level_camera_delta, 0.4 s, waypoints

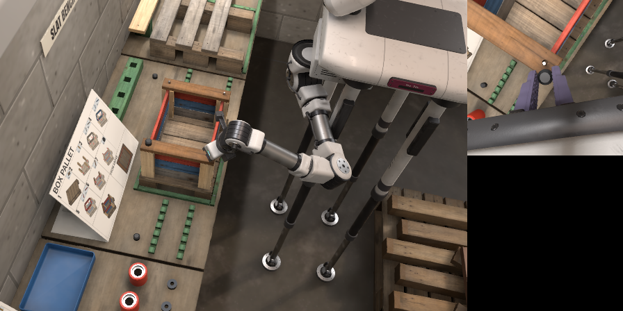R 91 1308 933, -24 91 33, 82 0 58, 21. Base. Camera 1583, 10 81 58, 99 -12 0

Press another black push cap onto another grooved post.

R488514515500500500479 B500500500
